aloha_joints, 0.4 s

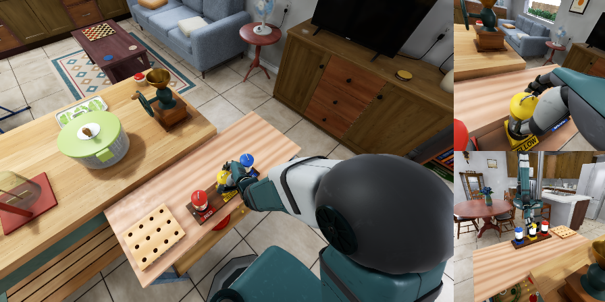R joints -72 27 136 -30 41, 181 472 133, -29 38 -88, 77 64 3, 57, tips 15 11 124, 24 83 126, 6 84 125. Torso joints 726. Base. Head 50 57. Camera -15 227 805, 35 42 -84, 77 -64 0
[-1.251, 0.476, 2.374, -0.524, 0.718, 0.60, 0.015, 0.011, 0.124, 0.024, 0.083, 0.126, 0.006, 0.084, 0.125, 0.726, 0.000, 0.000, 0.000, 0.872, 0.995]

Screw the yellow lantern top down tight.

[-1.300, 0.439, 2.242, -0.214, -0.092, 0.64, 0.015, 0.008, 0.124, 0.024, 0.085, 0.126, 0.006, 0.085, 0.125, 0.726, 0.000, 0.000, 0.000, 0.871, 0.995]
